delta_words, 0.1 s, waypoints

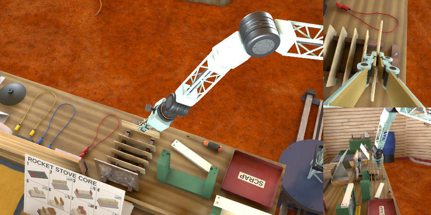R -96 1692 996, -48 86 18, 36 0 93, 4. Base. Camera 1822, 0 84 55, 100 0 0

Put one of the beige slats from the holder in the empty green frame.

R right 34 up 24 near 12 tipaway 4 tipleft 2 close 4 B500500500
